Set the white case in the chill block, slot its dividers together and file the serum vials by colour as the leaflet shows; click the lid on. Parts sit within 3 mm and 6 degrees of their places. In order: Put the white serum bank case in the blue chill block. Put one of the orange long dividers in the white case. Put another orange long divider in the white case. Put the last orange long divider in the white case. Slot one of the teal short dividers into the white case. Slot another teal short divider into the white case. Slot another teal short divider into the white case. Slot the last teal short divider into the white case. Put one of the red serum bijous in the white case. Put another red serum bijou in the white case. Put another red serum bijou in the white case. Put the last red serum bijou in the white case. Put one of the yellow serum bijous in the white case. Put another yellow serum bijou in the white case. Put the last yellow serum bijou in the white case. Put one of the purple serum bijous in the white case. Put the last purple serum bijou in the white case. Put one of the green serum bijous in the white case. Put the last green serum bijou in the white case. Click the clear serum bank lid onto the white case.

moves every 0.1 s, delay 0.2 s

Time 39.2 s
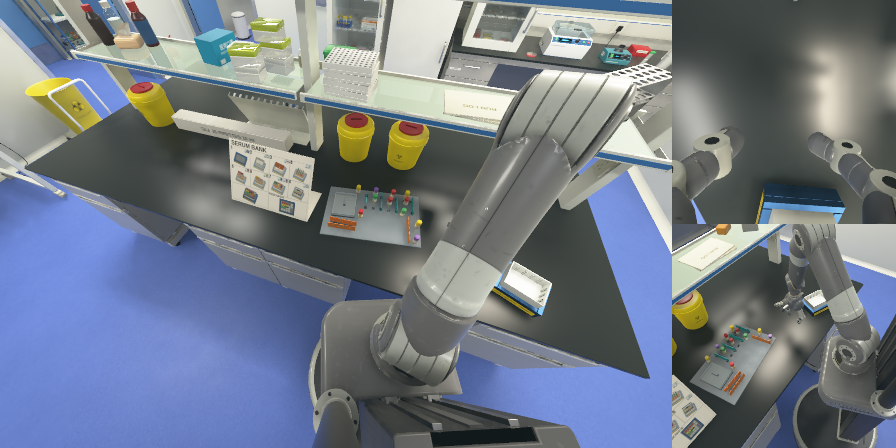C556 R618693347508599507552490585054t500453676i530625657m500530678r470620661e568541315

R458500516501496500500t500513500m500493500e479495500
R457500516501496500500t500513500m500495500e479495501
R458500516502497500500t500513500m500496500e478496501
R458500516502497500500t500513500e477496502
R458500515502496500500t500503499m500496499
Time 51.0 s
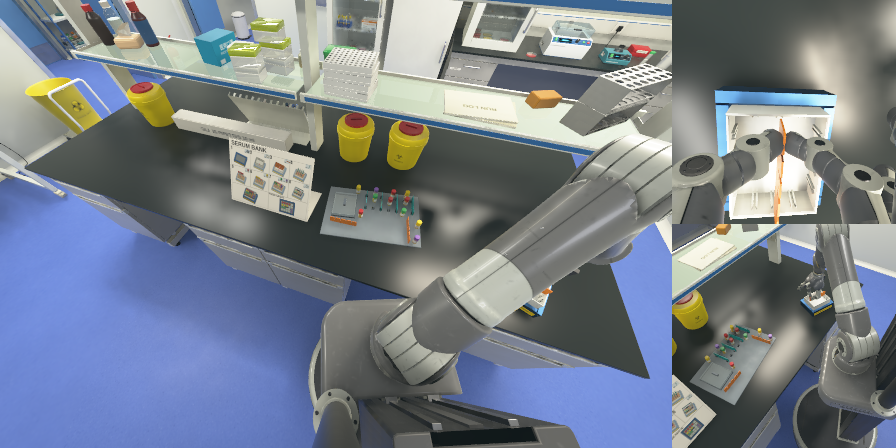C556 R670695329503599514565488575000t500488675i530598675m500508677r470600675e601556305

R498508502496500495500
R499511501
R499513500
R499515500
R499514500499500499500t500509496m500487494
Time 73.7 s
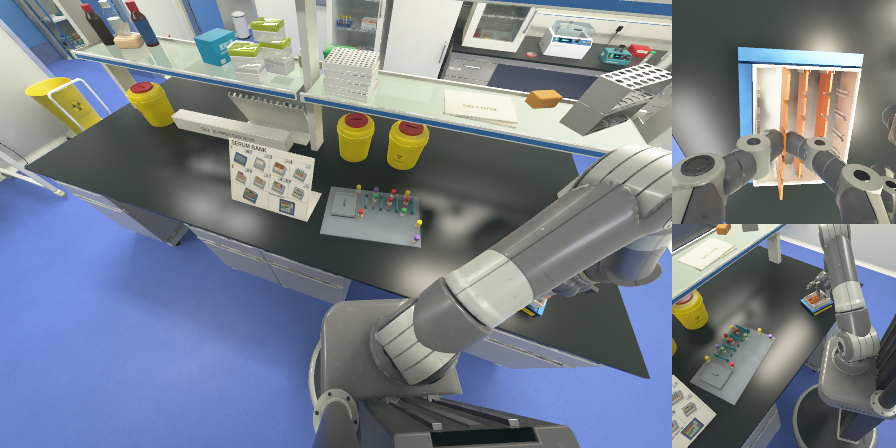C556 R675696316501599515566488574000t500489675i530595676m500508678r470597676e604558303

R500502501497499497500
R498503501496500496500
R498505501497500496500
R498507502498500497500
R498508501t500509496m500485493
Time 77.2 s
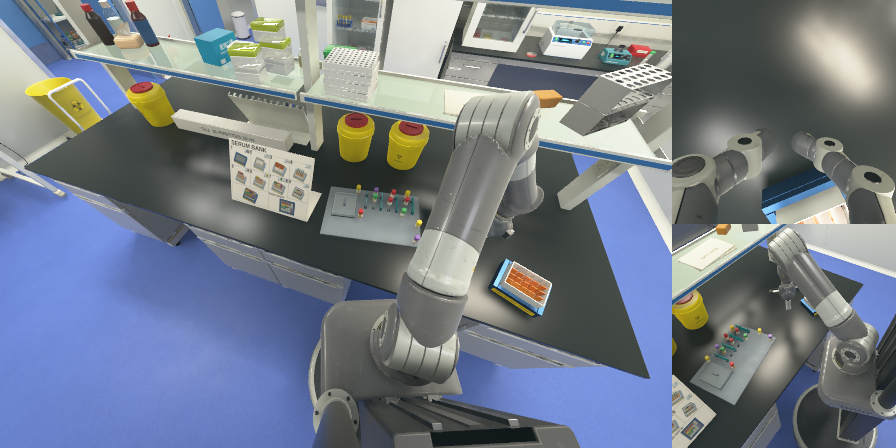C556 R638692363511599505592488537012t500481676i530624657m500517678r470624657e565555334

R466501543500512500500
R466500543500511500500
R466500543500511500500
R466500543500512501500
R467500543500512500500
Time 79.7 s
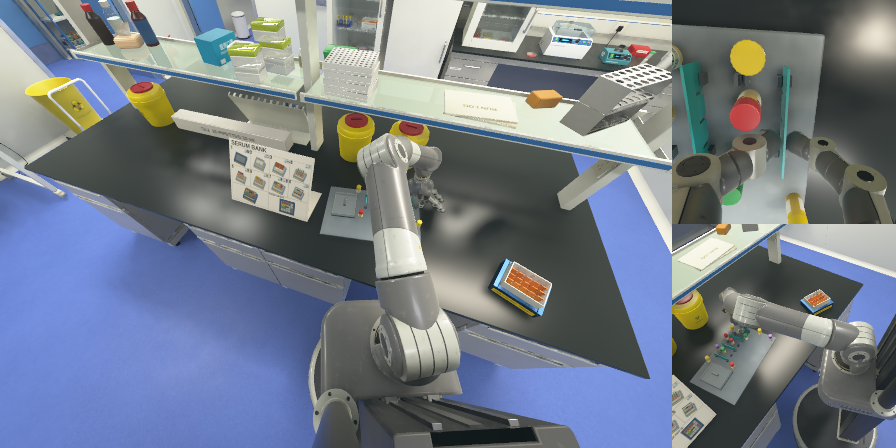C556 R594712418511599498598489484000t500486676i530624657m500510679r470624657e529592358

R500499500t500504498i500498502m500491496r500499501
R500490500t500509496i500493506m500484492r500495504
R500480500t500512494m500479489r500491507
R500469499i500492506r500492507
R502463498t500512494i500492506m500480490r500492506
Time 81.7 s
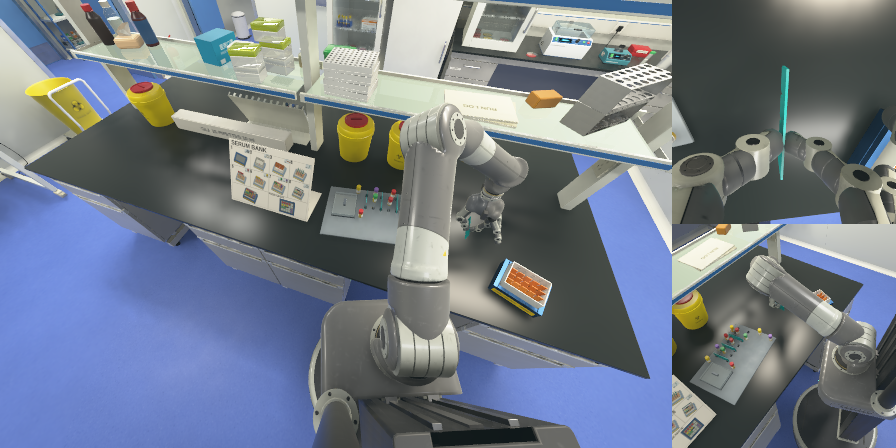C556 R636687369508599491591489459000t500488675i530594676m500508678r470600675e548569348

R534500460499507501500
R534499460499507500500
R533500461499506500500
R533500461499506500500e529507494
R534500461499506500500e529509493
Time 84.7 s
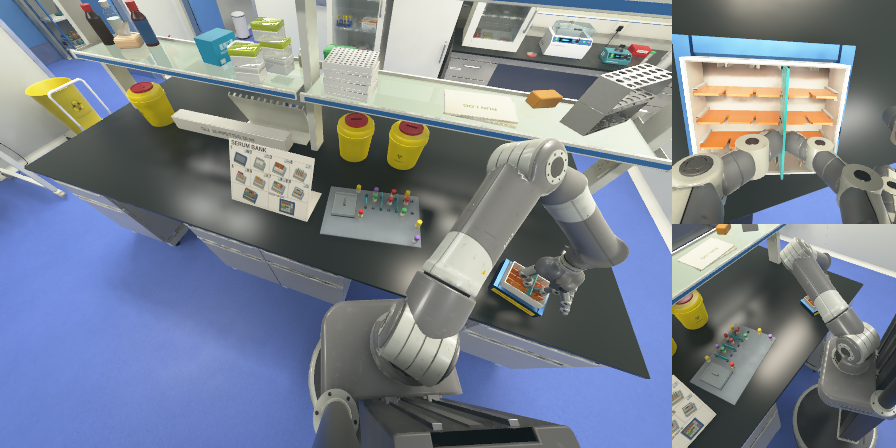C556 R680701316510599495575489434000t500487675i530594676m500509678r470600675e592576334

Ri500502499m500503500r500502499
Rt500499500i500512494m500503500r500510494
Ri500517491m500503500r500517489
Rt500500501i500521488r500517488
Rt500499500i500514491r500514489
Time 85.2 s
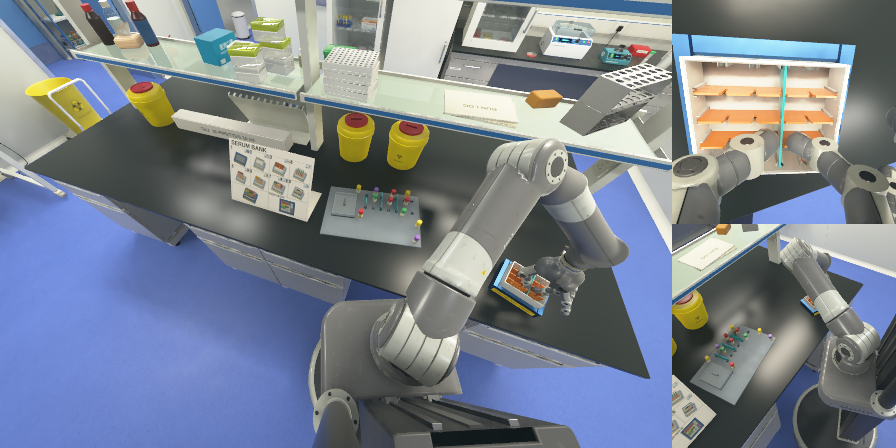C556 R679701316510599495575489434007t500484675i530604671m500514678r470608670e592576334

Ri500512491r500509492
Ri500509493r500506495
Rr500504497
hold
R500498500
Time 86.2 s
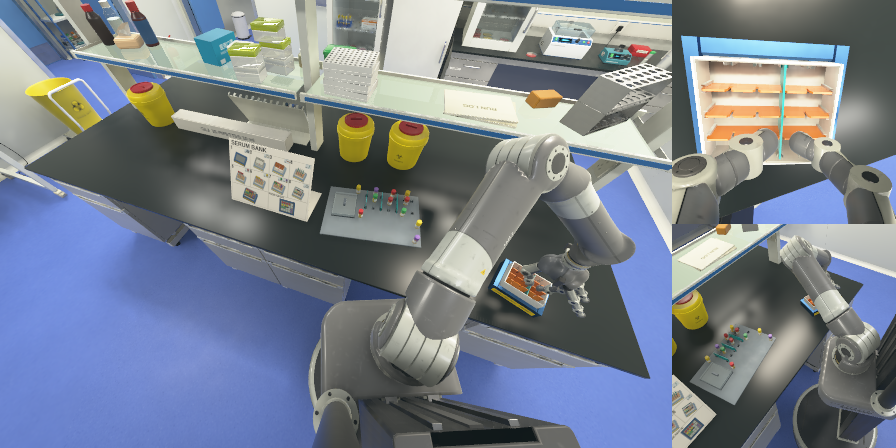C556 R678696317510599495575489434010t500482676i530624657m500515678r470625657e590574333

R465496535499495500500e468491513
R465499535500495500500e468492512
R464500536500494501500
R463500536499494501500
R462500537499494501500
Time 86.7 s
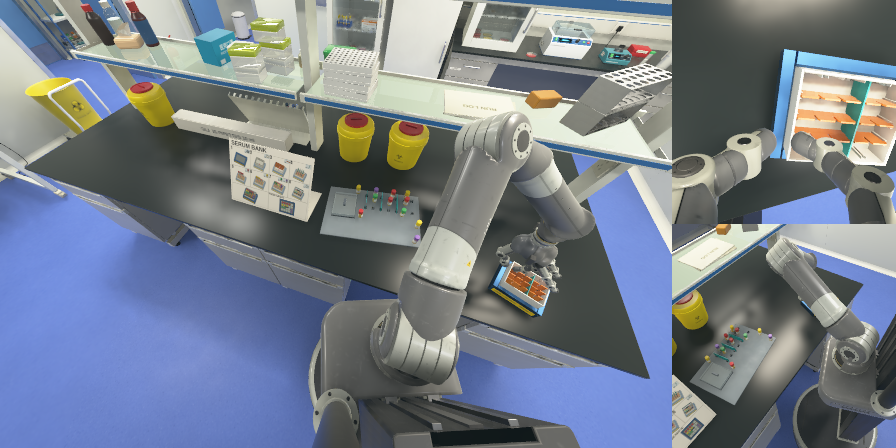C556 R660693335511599496581488442013t500481676i530624657m500517678r470625657e573568340

R462500537500495501500
R462500537500495500500
R462500537500494500500
R463500536500494501500
R463500536500494501500
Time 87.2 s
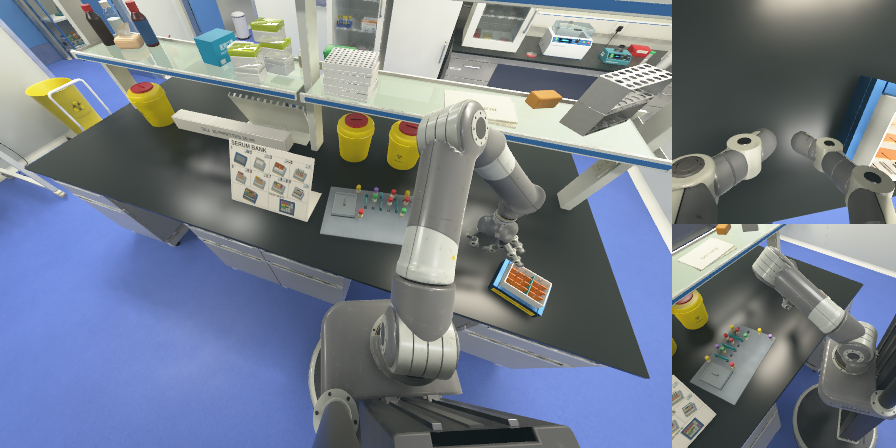C556 R639693356511599496587488451013t500481676i530624657m500517678r470625657e555565344

R463500537500494500500
R462500537499494500500
R462500537499494501500
R463500537500494501500
R463500536500494500500e474508503
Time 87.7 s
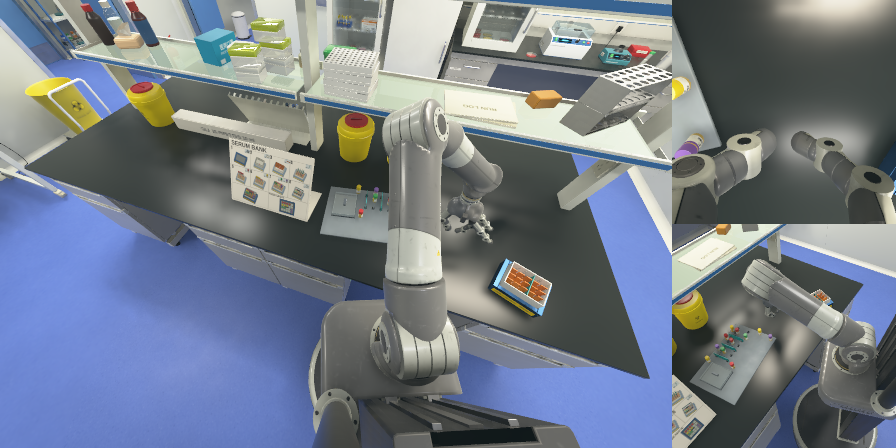C556 R616693378511599496592488463013t500481676i530624657m500517678r470625657e536566347

R462501536500495500500e474510503
R462501537500494500500e478509502
R464500536500494501500e481509502
R464500535500495501500
R465501535500495500500
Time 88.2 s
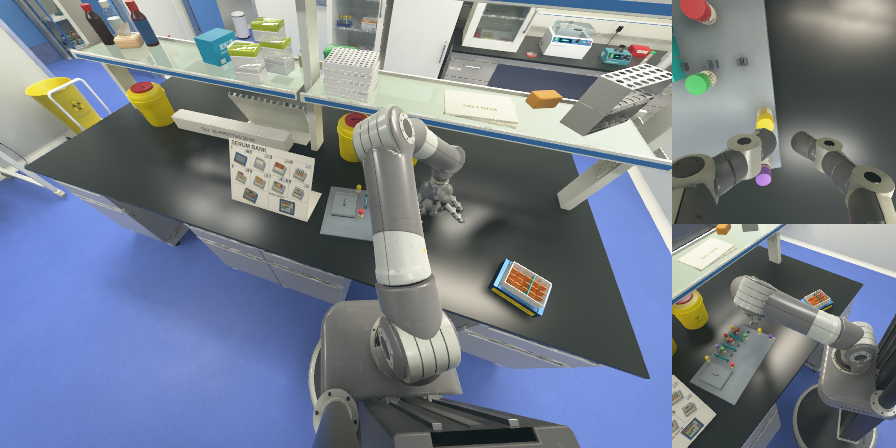C556 R595693398511599497596488473013t500481676i530624657m500517678r470625657e522571348

R466503533500494500500
R469505530500495501500
R473508527501496500500
R481512519501497500500
R490513510
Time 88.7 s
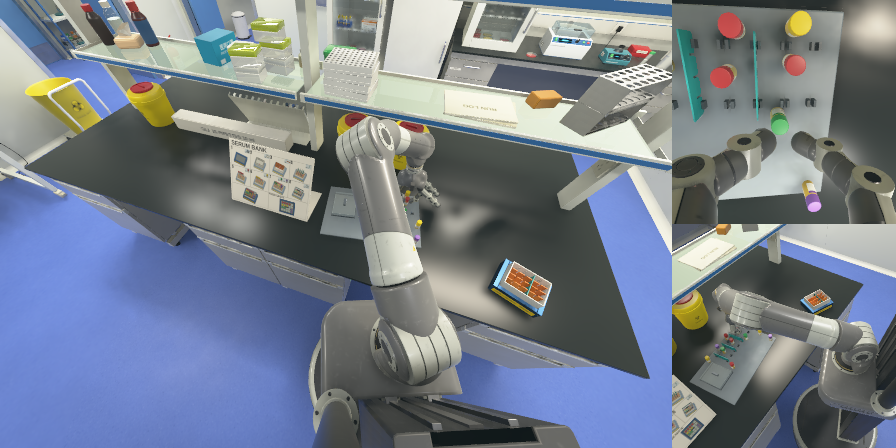C556 R577695416512599498598488482013t500481676i530624657m500517678r470625657e515579350

R497508503
R500503500
hold
R500499500500499500500
hold
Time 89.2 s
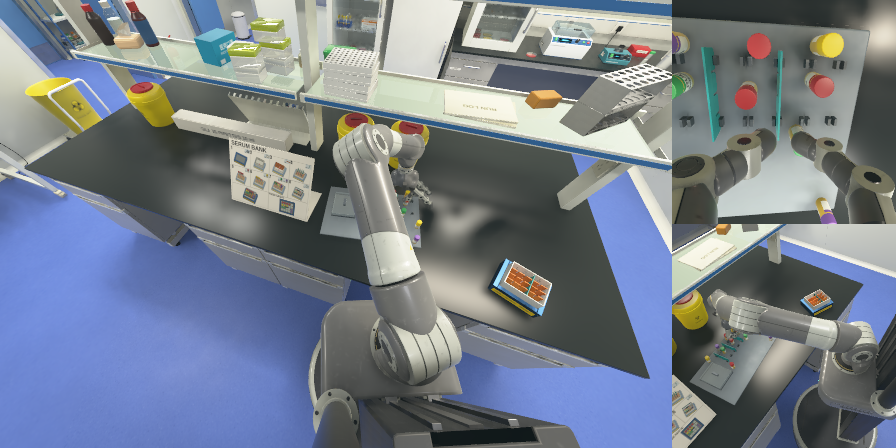C556 R575699419512599498598488483013t500481676i530624657m500517678r470625657e514582351

R501501500
R501508500
R500516500
R500521500
R500522500t500504500m500496500
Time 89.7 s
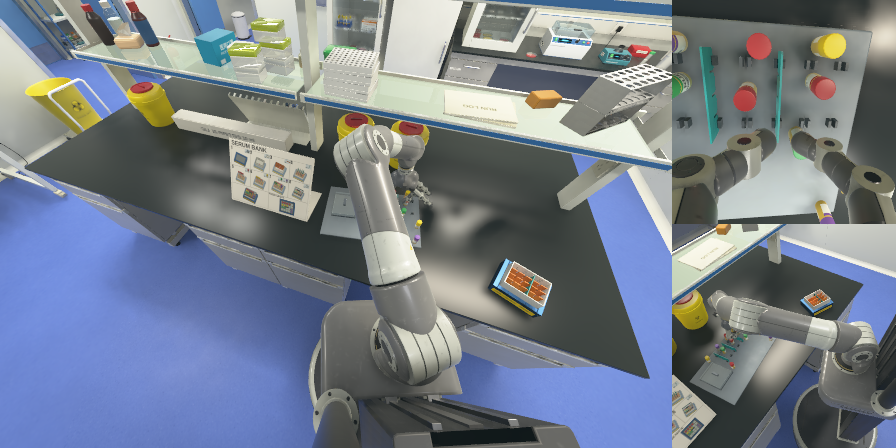C556 R575701419512599498598488484013t500481676i530624657m500517678r470625657e515583352

R500520500m500495500
R501516500t500504500m500495500
R500509500t500504500m500495500
Rt500504500m500495500
Rt500504500m500495500
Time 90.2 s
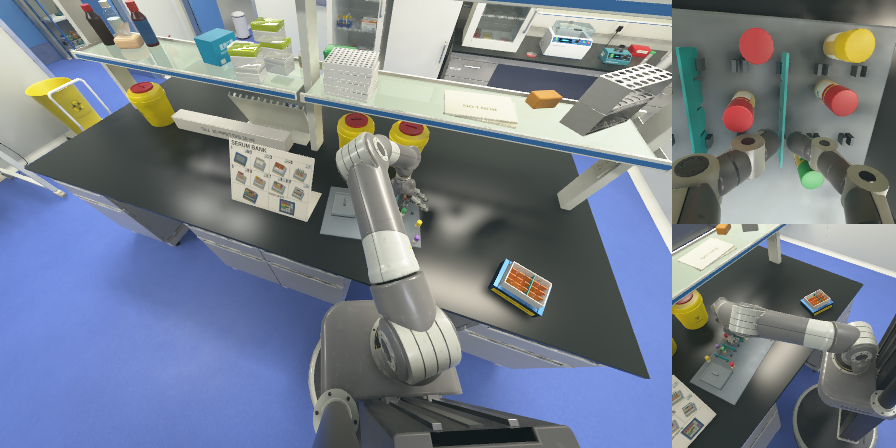C556 R575712419512599498598488484004t500485676i530624657m500512678r470625657e516590355

Rt500504500
R500498500t500502499m500494497
R500491500t500507496i500497503m500487493r500496503
R500481500t500511494i500492506m500480489r500492506
R500469500t500512494i500491508r500492507
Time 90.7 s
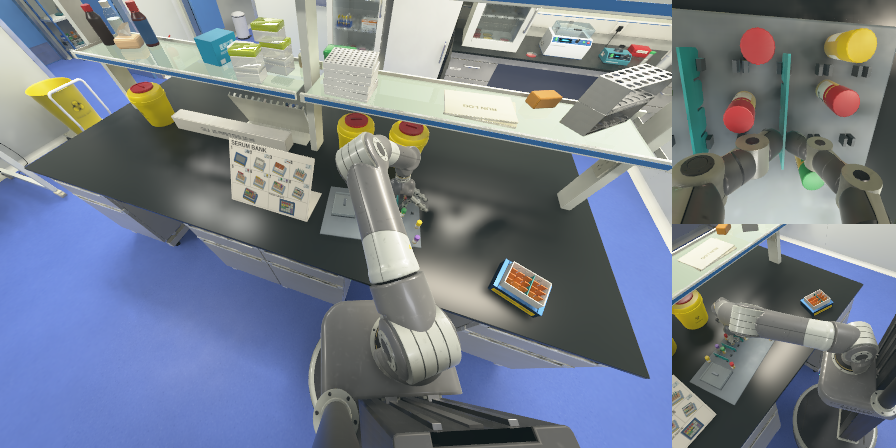C556 R575711419512599498598488484000t500487676i530624657m500509678r470624657e516589354

R502462498t500512495i500492506m500481491r500492506
R509462491500502500500i500492506r500492506e499477490
R517467483499503500500i500492505r500492506e502479491
R526477474498504501500i500492505r500497502e508481493
R532486468498505501500i500492505
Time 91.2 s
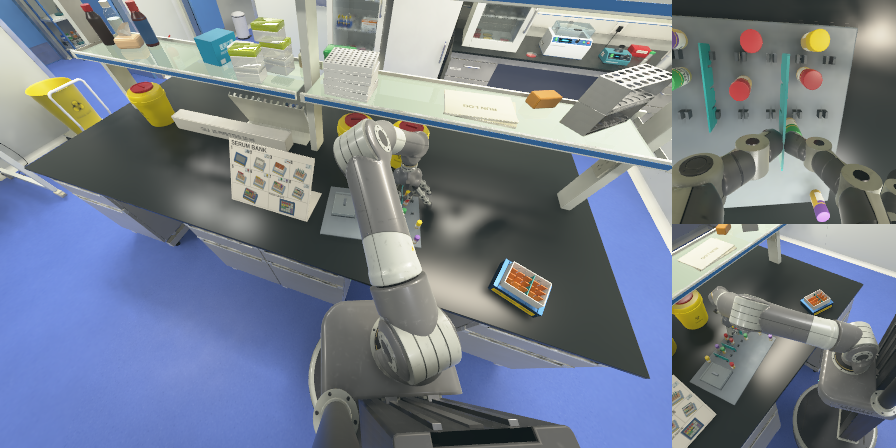C556 R579691415512599498598488482000t500488675i530611668m500507678r470607671e515576349

R535493465499506500500i500492505
R536497464499506500500i500492504r500499501
R536499463498507500500r500497501
R537499463498507500500
R537499463499506500500i500496502
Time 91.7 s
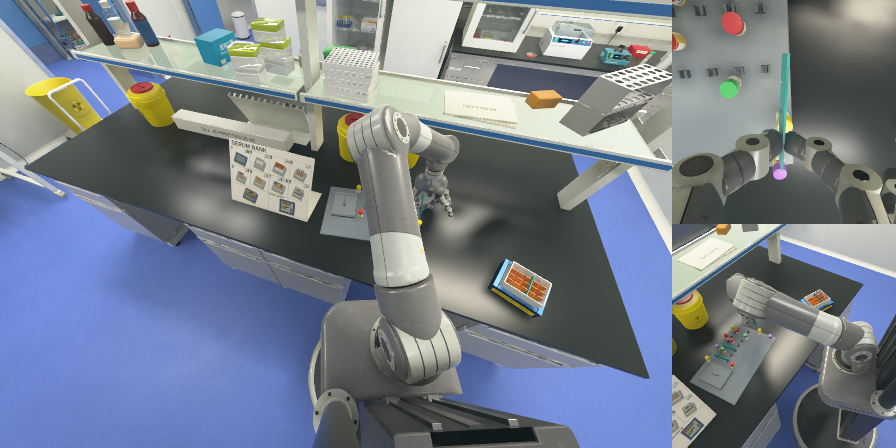C556 R596688398510599495596489473000t500488675i530600674m500507678r470608670e522569347

R537500462499506500500i500496502r500495503
R537501462498506500500r500493504
R537500463498506500500
R537499463499507501500
R537499462499507501500
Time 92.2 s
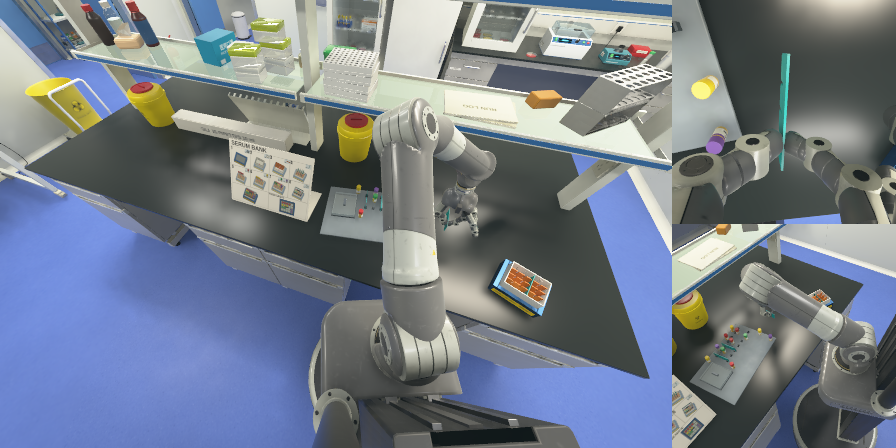C556 R616688376509599492592488462000t500488675i530595676m500507678r470600674e534566346

R537500462499506500500e526503500
R537500463499506500500
R536500463499506500500
R537500463499507500500
R537500463499507500500
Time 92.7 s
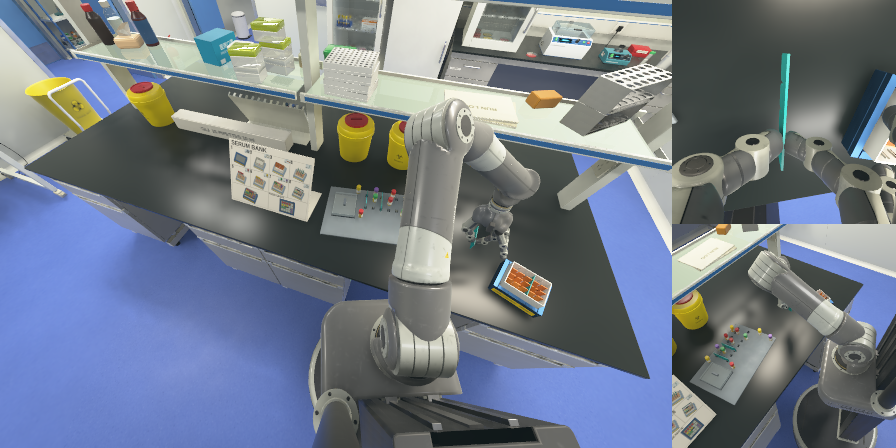C556 R637687355506599489586489450000t500488675i530595676m500507678r470598675e549565345

R536500463499506500500
R534500464499506500500
R534501465499506500500
R532503468499505500500
R528504472499505500500
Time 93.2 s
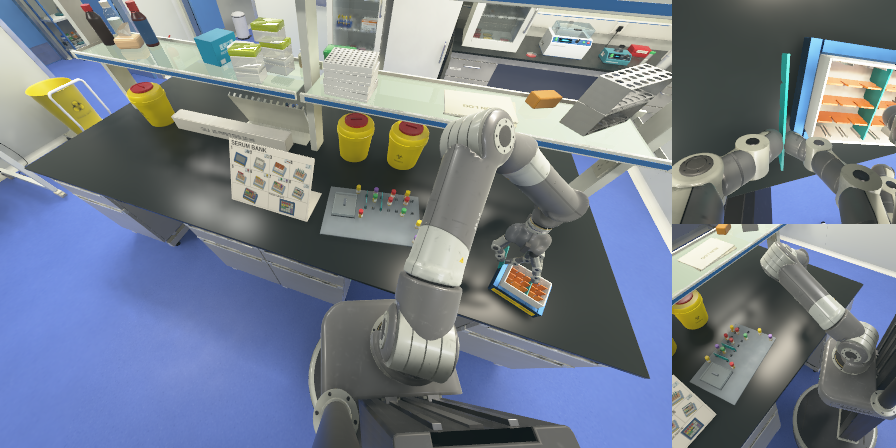C556 R657688335504599487579489440000t500488675i530595676m500507678r470598676e567568343

R520507479
R513508487500502500500
R506506494
hold
hold
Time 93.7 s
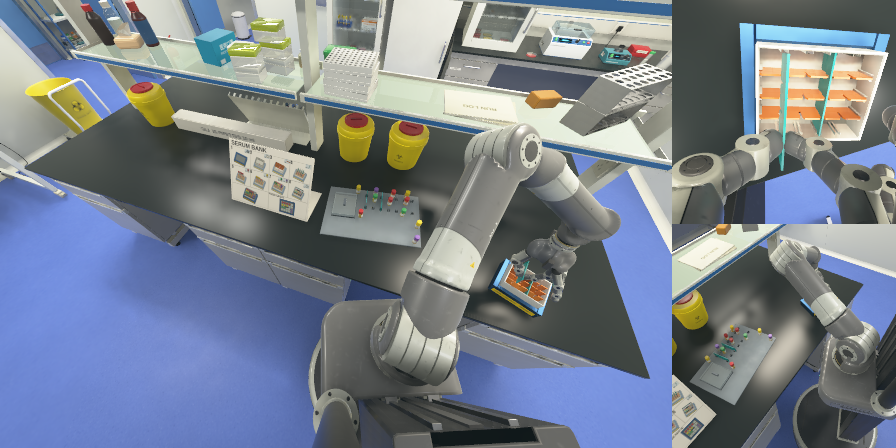C556 R668691323502599486575489435000t500488675i530595676m500507678r470598676e582573339

hold
R499507499500500499500
R499513499499500499500
R500511501
R502505503500500499500
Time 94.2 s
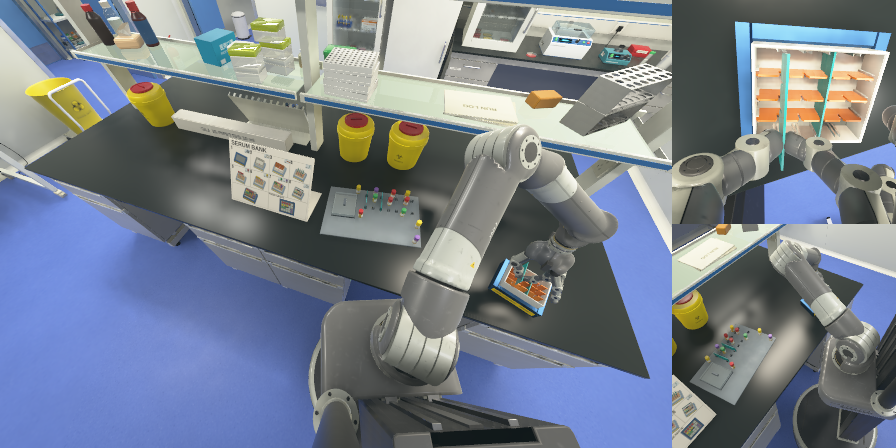C556 R668694323503599485575488435000t500488675i530595676m500507678r470598676e582575340

R501503501502500498500
R499504499504500497500
R498505498505500496500
R498506498505500495500
R498506498504500496500
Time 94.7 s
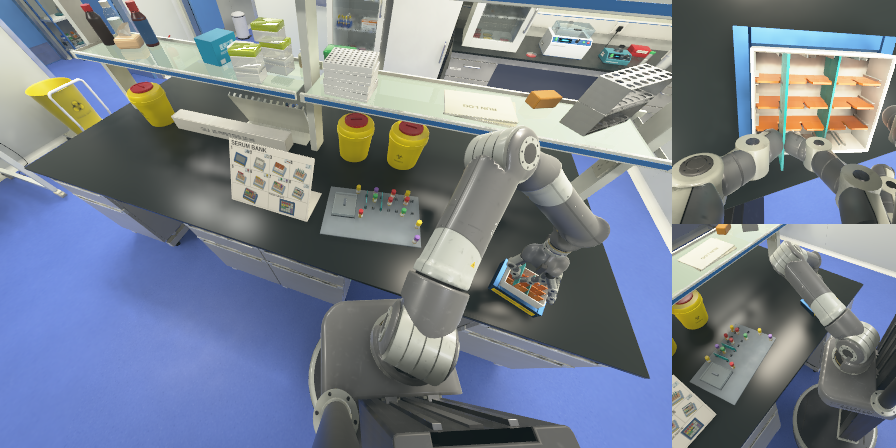C556 R668697323507599490575488435000t500488675i530595676m500507678r470598676e582574339

R498506499t500509496m500486493
R500503499501500500500t500503499m500495498
R500501500t500499500m500501500
Rt500498500m500502500
Rt500496500m500503500
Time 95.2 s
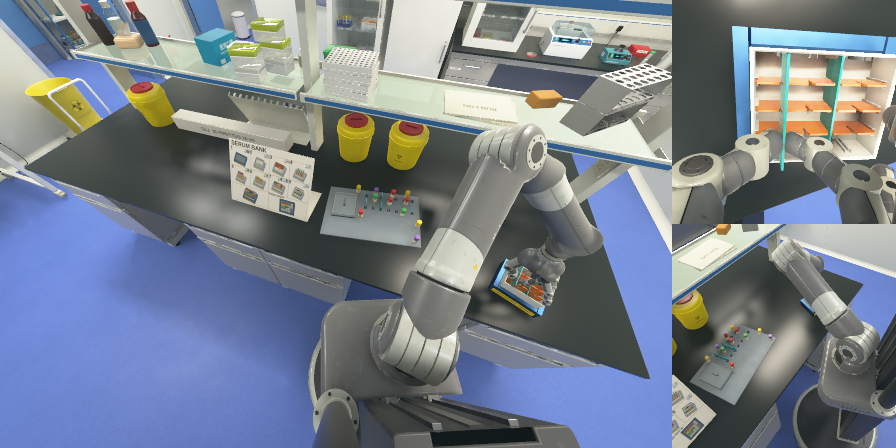C556 R668699322511599494574488434000t500488675i530595676m500508678r470598676e582572338

hold
Rt500497500
Rt500497500
Rt500497500
hold
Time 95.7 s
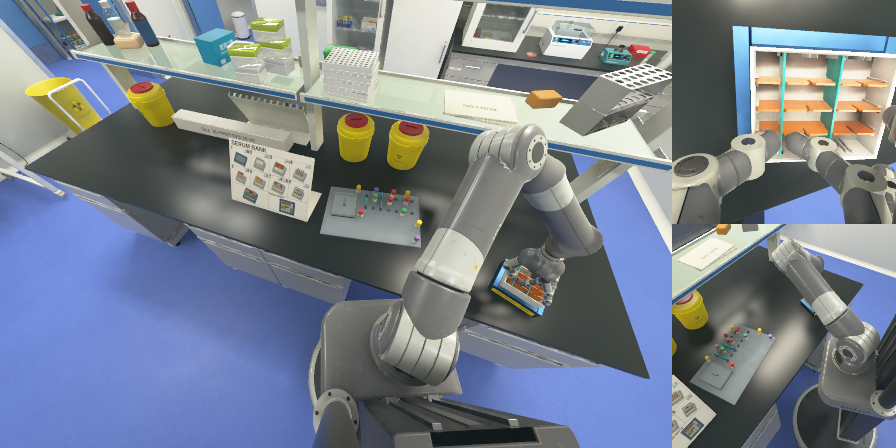C556 R668699323511599494574488434004t500484675i530595676m500512678r470598676e582572338

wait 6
Rt500500501
hold
hold
R500491500
R498482502500498500500t500497501i500505497m500504500r500505497e490491500
R486483511500489500500t500499500i500517491m500505500r500515491
R473491521499479500500i500517491r500520487
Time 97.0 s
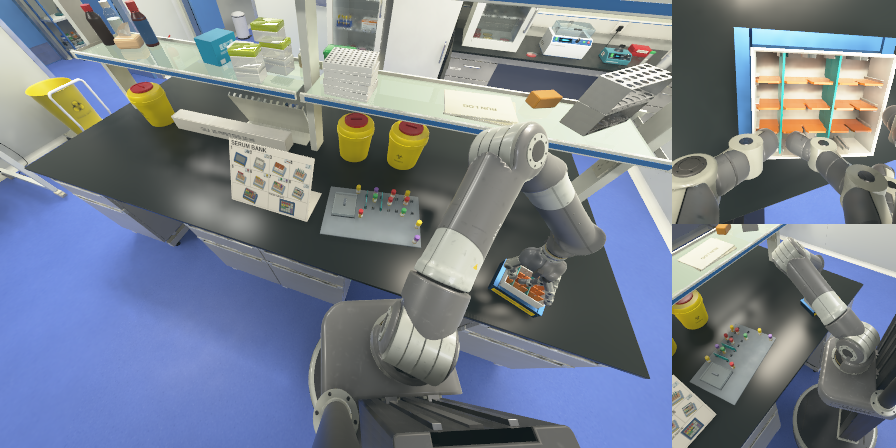C556 R668697323511599494575488434006t500482676i530595676m500512678r470598676e581571337

R465495527499472500500i500516490
R461498530500469500500i500513490r500513490
R460499531500468501500t500499500i500512491r500509493
R460500532500468501500i500509493
R461500532500468500500i500505496
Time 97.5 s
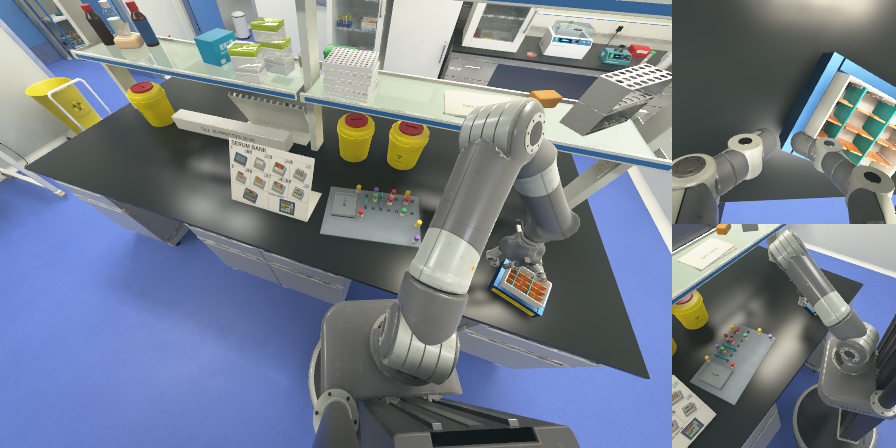C556 R651693336513599499596487476012t500482676i530617663m500516678r470620661e570559335

R461500531500468500500i500502498r500501499
R460500531499468501500
R460500531499468501500
R460500532500468501500i500503497
R461500532500468501500r500502498
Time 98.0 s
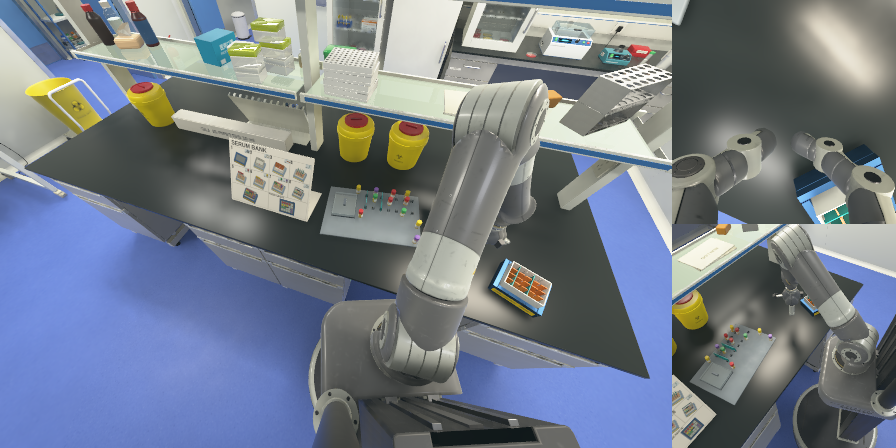C556 R629693354511599506592488538013t500481676i530622659m500517678r470623658e561549329

R461500531500468500500
R461500532500468500500
R460500532500468501500
R460500532500468501500
R461500532500468500500
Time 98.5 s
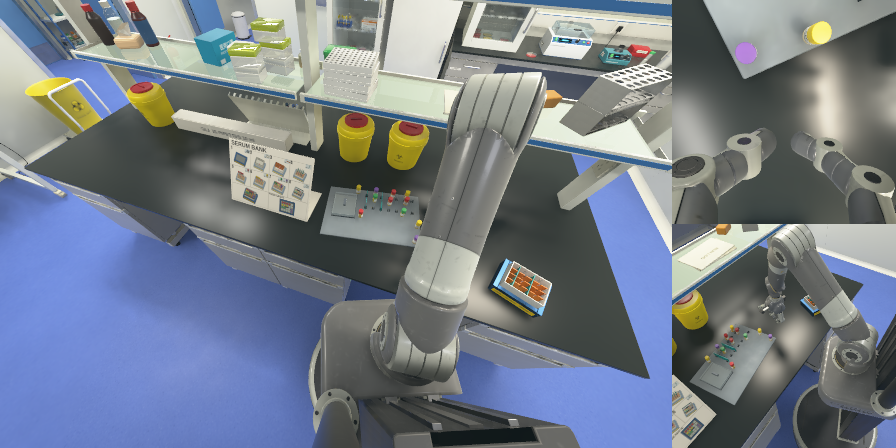C556 R607693372506599510551488585013t500481676i530622659m500517678r470623659e556546327

R461500531500468500500e492503505
R461500532501468500500e493504506
R461500532500469501500
R461499532500469501500
R461500532500468500500
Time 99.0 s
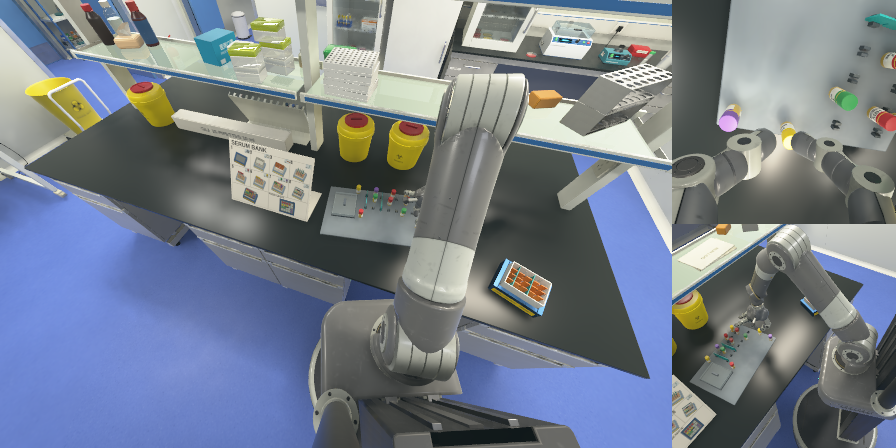C556 R584693390499599512491488599013t500481676i530622659m500517678r470623659e552547329

R461500532501468500500
R461500532501468500500
R461500532500468500500
R460500532500468500500
R461501532501469500500
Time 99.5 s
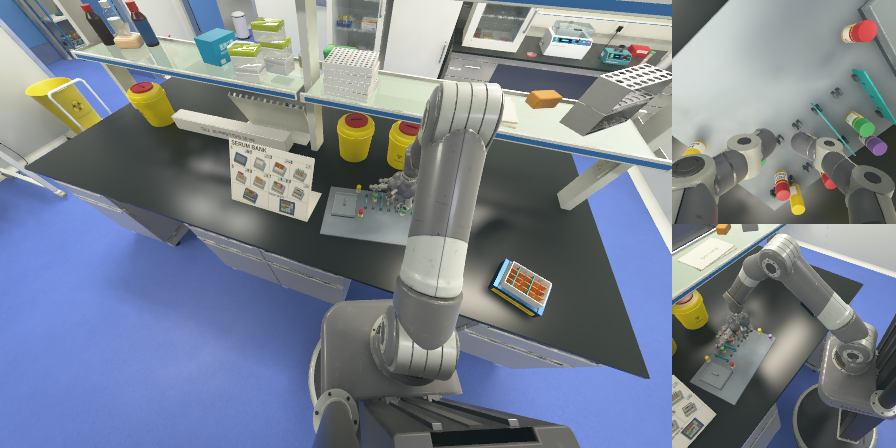C556 R560693410492599507430489570013t500481676i530622659m500517678r470623659e549554337

R463502531501470501500
R466505528500473501500
R471508524500477500500
R481512516501484500500
R490513508501492500500
